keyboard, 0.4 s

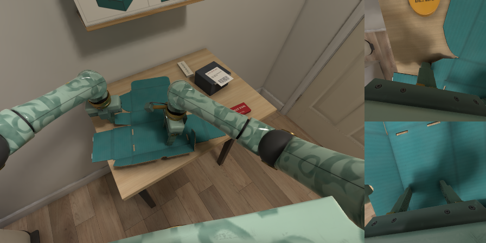R -55 578 345, -24 97 -5, -22 0 97, 70. L -278 575 408, -3 100 8, 98 2 22, 0. Base. Head -10 55. Camera 595, 0 82 57, 100 0 0

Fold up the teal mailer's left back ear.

R> x1 L> d18 r29 w4
